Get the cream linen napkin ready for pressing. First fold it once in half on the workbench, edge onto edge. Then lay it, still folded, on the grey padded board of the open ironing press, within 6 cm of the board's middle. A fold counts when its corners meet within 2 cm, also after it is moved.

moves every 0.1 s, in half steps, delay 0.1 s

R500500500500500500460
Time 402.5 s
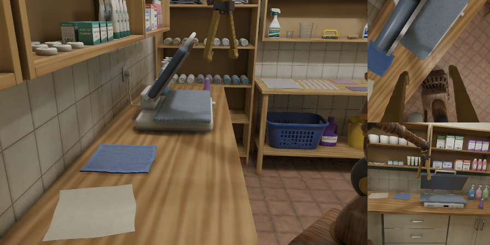C519 R538548586500600500575500566140

R492506484500498500460
R482516462501494502460
R468528436501488502500
R454538411502484504460
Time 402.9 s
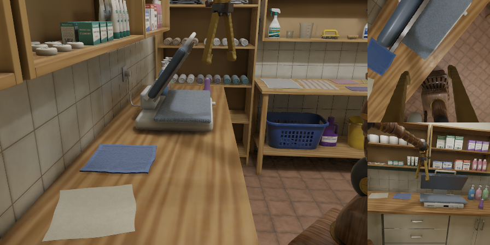C519 R534552578500600501572500569126

R450544398502482504460
R448544394502480504460
R447546392500480504460
R446546393500480504460
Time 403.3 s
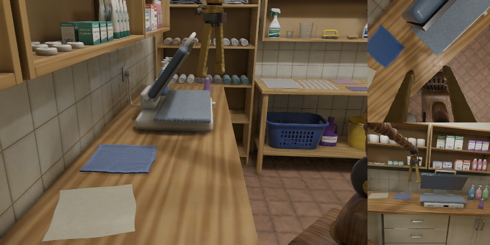C519 R523561555498600503562498579094

R444546394498480505460
R444548394498480505460
R445548396498480505460
R443548396498480505460
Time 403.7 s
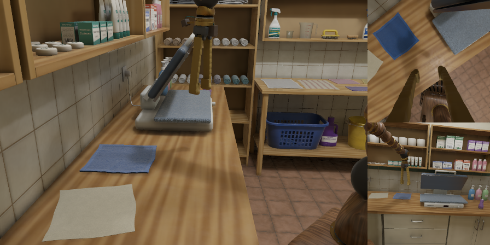C519 R513570535496600505551498586063

R442548395497480504500
R440548395497480504500
R441548397495480504500
R439550398495480504500
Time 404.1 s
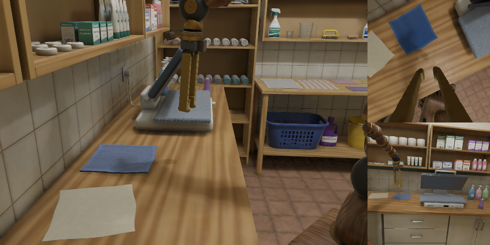C519 R501581513494600505538498593028

R437550399495482504500
R437548399497482504500
R441548397497480504500
R444546398495480504500
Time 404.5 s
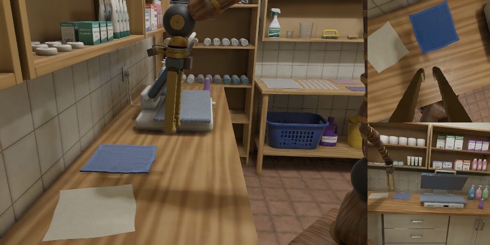C519 R487593488492600504522498597028

R446546399495480504500
R449544400496482506500
R453542400496482506500
R458540400496482506500
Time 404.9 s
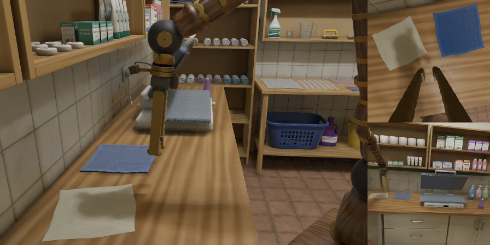C519 R477601469490599502510499599028

R461538401497482508500
R463536402497484508500
R468536402497484508500
R470534402497484508500
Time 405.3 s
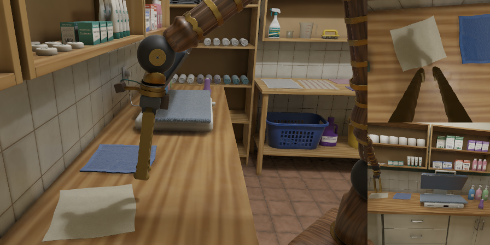C519 R469611445485599501496499600028

R470532403497484508500
R474530406495484509500
R480528419495486509500
R484522437496490506500
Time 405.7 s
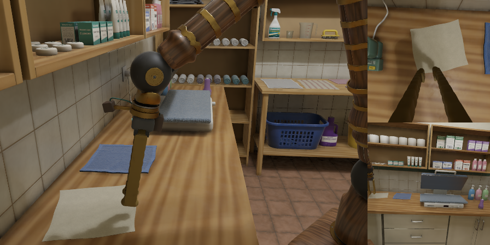C519 R465617427480598498486499599028

R489512461497492504500
R495504485
hold
R500500500
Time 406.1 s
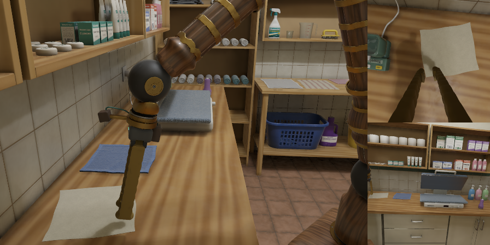C519 R463619420478598496482500598028

hold
R502512499
R502528499
R502538499
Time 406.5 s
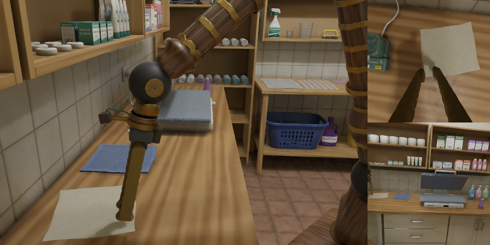C519 R463621420478598496482500598028

R502538499
R502532499
R502526499
R500516500
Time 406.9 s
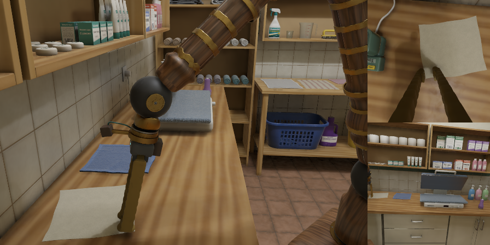C519 R463629420478597496482500598028

R500506500
hold
hold
R500502500498500501472
hold
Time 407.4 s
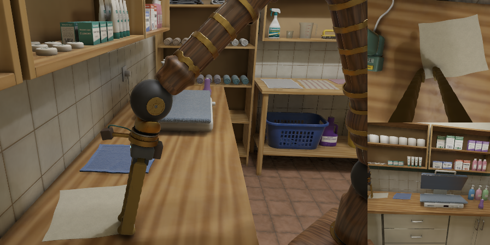C519 R463630420478597496482500598028

hold
R500502500500500500500
hold
hold
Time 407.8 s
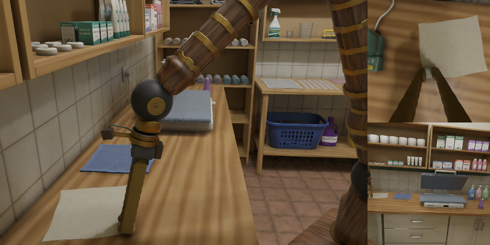C519 R463630420478597496482500598016

hold
hold
hold
hold
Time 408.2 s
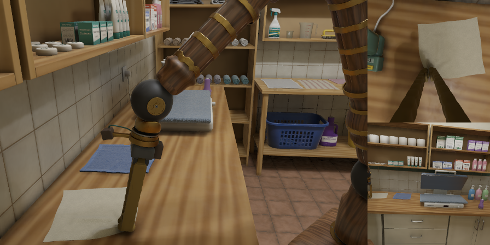C519 R463630420478597496482500598001

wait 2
R498480514
R498458529
R498440543
R497434550500502500500
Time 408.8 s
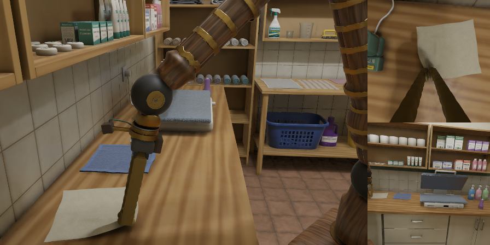C519 R463626422478597495482500598001

R497432554
R497438559502502499500
R496452568
R496470577502502499500
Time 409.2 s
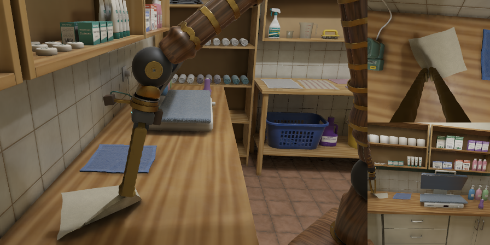C519 R462612434478597495483501599001

R496488581503504501500
R495504580
R494524571
R494536558502502499500
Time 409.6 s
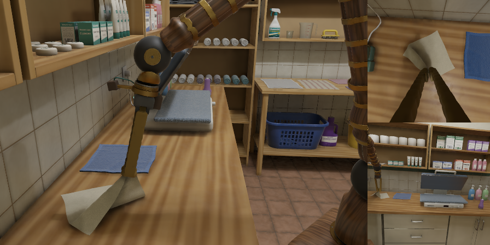C519 R461609451478597495484501599001

R494544545
R494548534
R495550527
R495550522
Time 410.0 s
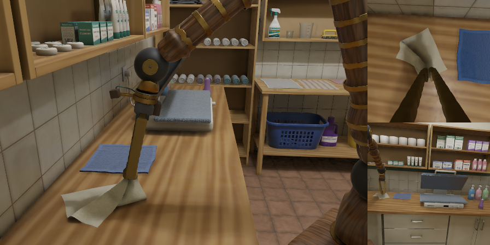C519 R459619462478597496485501599001

R494546520
R494538516
R498520510501502502500
R500506504
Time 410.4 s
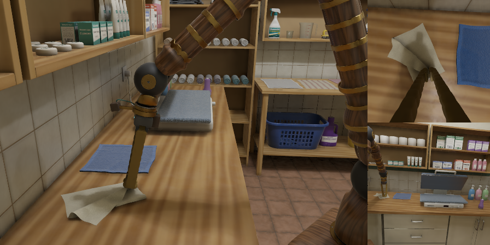C519 R458628466478597496485501599001

hold
hold
R503474492500490500500
R507448486500482500500
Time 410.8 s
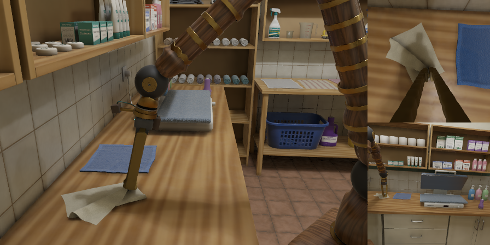C519 R458629466477597497486500599001

R509432481499478498500
R511430477499476498500
R513432472500478500500
R514436469500480500500
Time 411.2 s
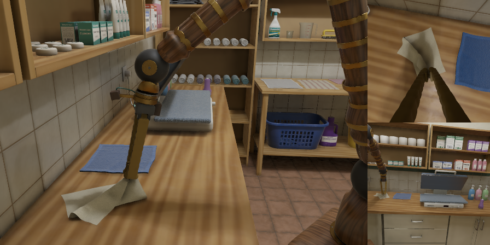C519 R460614462478597493469500595001

R512446470499482498500
R512456474499486498500
R507476486
R502492495498498501500
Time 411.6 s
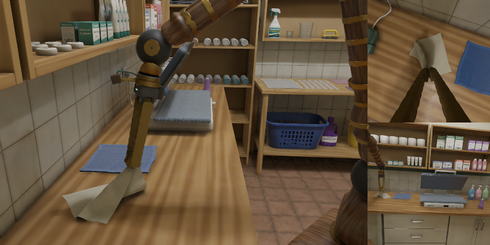C519 R463604456480598491459500591001

hold
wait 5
R500498500
hold
hold
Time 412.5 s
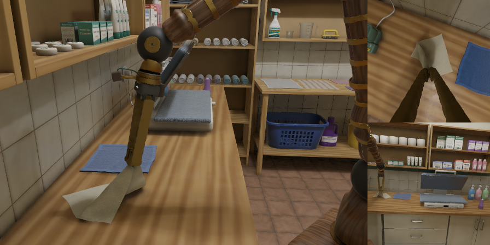C519 R463603456479597490458500591001

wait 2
R491502518500494500500
R478504534499490503500
R474510543499486503500
R476516544500486504500
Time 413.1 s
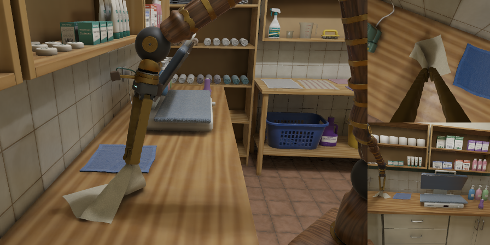C519 R461603459479597489454501589001

R481518540500488504500
R484516532499490503500
R491510518501494502500
hold
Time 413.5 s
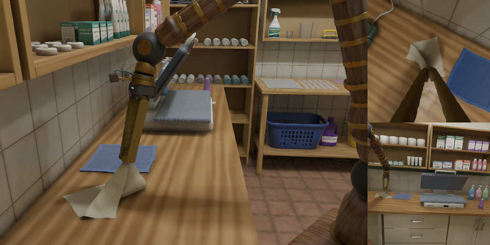C519 R456607468479597486446501584001

hold
hold
hold
R496512515498496501500
